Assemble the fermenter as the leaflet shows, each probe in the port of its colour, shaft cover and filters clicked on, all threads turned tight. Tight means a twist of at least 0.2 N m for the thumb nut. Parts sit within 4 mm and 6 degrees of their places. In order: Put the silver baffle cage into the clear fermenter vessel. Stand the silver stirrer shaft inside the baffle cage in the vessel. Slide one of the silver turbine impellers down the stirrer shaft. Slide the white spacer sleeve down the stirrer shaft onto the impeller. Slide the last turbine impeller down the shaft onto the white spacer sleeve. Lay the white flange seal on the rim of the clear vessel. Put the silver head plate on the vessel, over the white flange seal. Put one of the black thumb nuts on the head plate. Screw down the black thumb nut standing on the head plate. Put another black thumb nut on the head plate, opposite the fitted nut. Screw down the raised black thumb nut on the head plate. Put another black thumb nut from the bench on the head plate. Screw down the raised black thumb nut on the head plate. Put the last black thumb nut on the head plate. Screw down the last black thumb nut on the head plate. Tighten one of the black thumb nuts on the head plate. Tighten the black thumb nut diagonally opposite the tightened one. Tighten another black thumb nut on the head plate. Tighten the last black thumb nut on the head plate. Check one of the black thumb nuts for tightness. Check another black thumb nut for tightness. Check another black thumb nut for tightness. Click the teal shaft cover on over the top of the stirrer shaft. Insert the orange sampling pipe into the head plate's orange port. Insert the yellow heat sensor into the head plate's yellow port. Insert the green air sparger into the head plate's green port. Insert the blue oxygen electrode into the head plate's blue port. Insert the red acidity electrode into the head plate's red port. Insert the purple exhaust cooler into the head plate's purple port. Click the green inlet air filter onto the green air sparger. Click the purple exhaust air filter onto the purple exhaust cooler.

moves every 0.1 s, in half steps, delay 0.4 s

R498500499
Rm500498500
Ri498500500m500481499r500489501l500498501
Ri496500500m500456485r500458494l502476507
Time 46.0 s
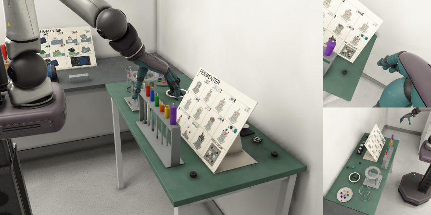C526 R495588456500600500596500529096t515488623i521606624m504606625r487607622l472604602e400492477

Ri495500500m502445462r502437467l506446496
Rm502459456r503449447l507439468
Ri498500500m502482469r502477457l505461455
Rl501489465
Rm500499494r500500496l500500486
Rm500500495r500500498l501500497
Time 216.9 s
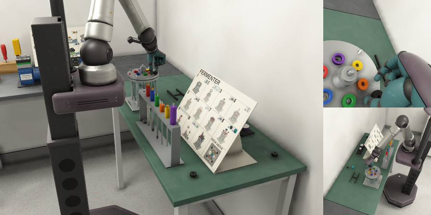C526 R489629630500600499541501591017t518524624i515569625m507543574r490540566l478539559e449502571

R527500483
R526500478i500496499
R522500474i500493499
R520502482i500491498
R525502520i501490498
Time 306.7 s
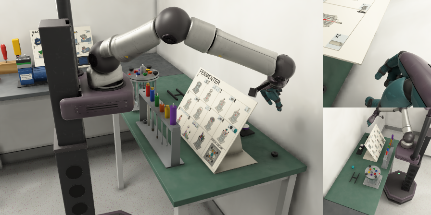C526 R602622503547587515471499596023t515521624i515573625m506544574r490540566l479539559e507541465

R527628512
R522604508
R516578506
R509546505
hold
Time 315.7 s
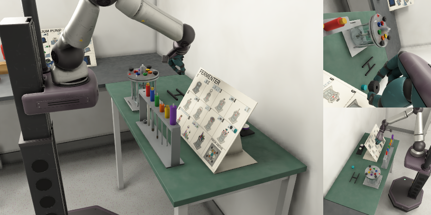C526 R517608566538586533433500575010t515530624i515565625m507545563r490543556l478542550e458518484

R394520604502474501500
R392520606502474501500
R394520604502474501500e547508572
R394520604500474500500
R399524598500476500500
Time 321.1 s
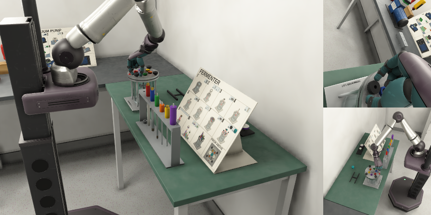C526 R468629617502600506409499541017t515524625i515569625m507543573r490540566l479539559e478521537

R520500514i500494500
R485500521i500493500
R450500529i500491500
R444498518i501493499
R460498501i500499500
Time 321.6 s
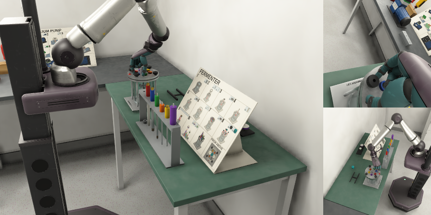C526 R471628617499600499409499541020t515524625i515575626m507543574r490540566l479539560e478523543

R483498483i500502500
R490498474t501504499
R487498471t503506499i500502500
R482500472t505506499
R476500475t507508499
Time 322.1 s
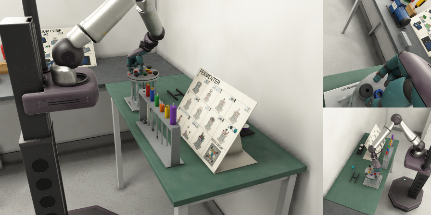C526 R466628621500600499409500541020t513520625i515567626m507543574r490540566l479539560e477522546

R479498478t508510499
R511498470t507513499
R546498466t504513498
R552500475t502510498
R536500494t498500500
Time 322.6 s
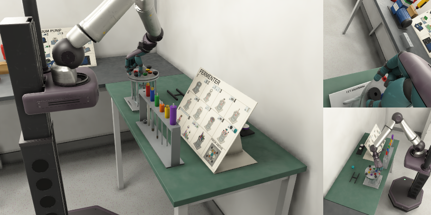C526 R464629616500600500409500541024t513517625i515569626m507543574r490540566l479539560e476520543

R514500511t497495501
R508498522
R510500526t498496501i499497499
R515500526
R520500519i499493498
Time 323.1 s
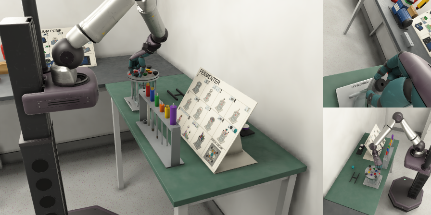C526 R470629613499600500409499541013t518530623i516572626m507543574r490540566l479539560e478521540

R519498515i500492499
R484498523i500490499
R450498529i501490499
R445498520i501492499
R462498502i501500500
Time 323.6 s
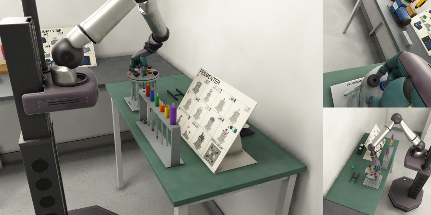C526 R471629617499600500409499541020t515524625i514575626m507543574r490540566l479539560e479523543

R483498483i500503501
R490498474i500504500
R487500471t503504499i499503500
R482500472t506505499
R476500475
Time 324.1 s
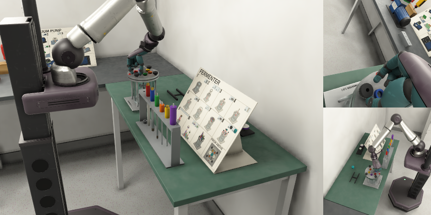C526 R466629621500600499409500541018t513521625i516566625m507543574r490540566l479539560e478523546

R479498478t508509499
R511498470t507512499
R546498466t504513498
R552500475t501510498
R535500492t498500500
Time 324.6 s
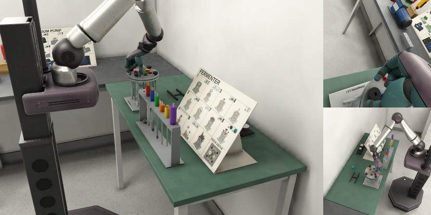C526 R464629616500600500409500541024t513517625i515569625m507543574r490540566l479539560e477521543

R514500511t497496501
R508500522t497495501i500497500
R512500526
R517500524i500495499e501506521
R522500518i500493499
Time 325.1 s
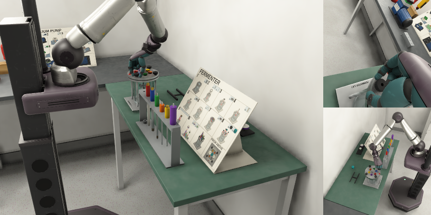C526 R469629613499600500409499541014t517529623i515572626m507543574r490540566l479539560e478521539

R519500515i500491499
R484500523
R450498529i501490498
R444498518i501492498
R460498501i501500500
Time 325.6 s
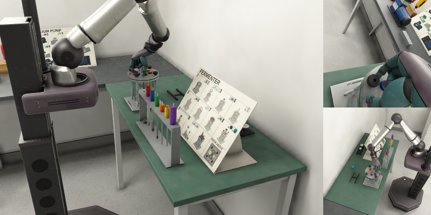C526 R472629617499600500409499541019t515525624i514575626m507543574r490540566l479539560e479523543

R483498483i500504501
R490498474
R487500471
R483500470t506505500
R476500475t507506500
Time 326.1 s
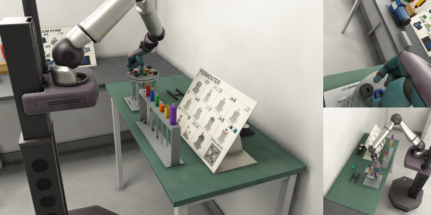C526 R466629621500600500409500541018t513521624i516566625m507543574r490540566l479539560e477522546

R479498478t508509500
R510498472t507511499
R546498466t504512498
R550500477t502509498
R536500494t498500500
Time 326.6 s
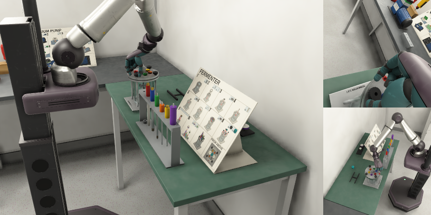C526 R464629616500600500409500541024t513517625i515569625m507543574r490540566l479539560e476521543

R514500511t497496501
R506500521
Ri499497500
R505500512t499498500
Rt499499500i499494499
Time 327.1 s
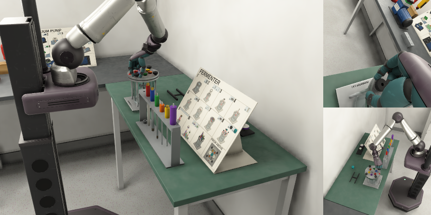C526 R469629613499600500409499541014t518529624i516571626m507543574r490540566l479539560e478521540

Ri499493499
Ri500492499
Ri500491499
R504498498
R507498504i501490498
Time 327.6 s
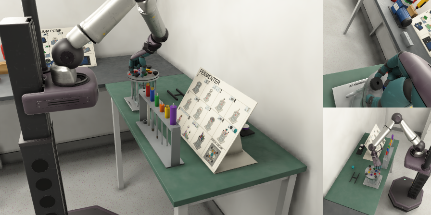C526 R470629615499600499409499540019t515525624i515574626m507543574r490540566l479539560e478523542

R514498509i501490498
R518500512i501489498
R524500512i501488498
R498500519i502487497
R459498528i502487497
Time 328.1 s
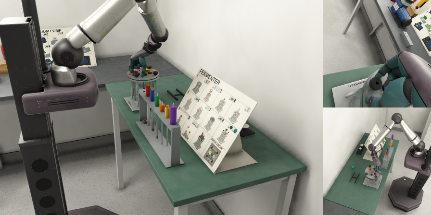C526 R470629616499600500409499540019t515524624i514573626m507543574r490540566l479539560e478523542

R444498521
R455498504
R476498488i500505502
R488498477i499508502
R489498473t503504500i499508502
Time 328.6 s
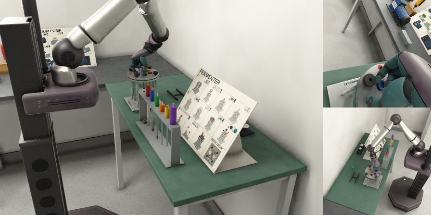C526 R469629620499600500409499541013t515524624i516562623m507543574r490540566l479539560e479524544

R484500472t505505500
R478500474t507506499
R475500477t508508499
R499500473t508511499
R539498465t505513498
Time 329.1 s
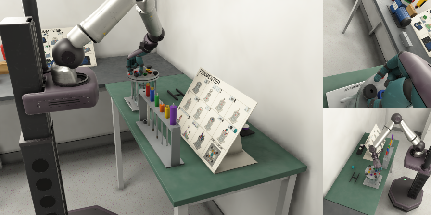C526 R466629619500600500409500541021t510520625i515568625m507543574r490540566l479539560e477522544

R553498471t502511498
R541500487t499502500
R519500508t497496501
R508500519t496495501
R511500525i499497499
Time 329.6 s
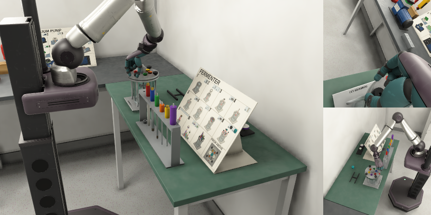C526 R466629614500600500409500541013t519528624i515569625m507543574r490540566l479539560e477521541

R515500526
R519500521i500493499
R523498516i500492499
R495498519i501490499
R456498528i501489499
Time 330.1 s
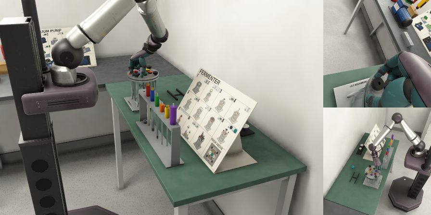C526 R470629615499600499409499540019t515525624i515574626m507543574r490540566l479539560e479523541

R443500523
R455498507i500497499
R478498489i500503500
R488498477i500505501e492488491
R489498473t503504500
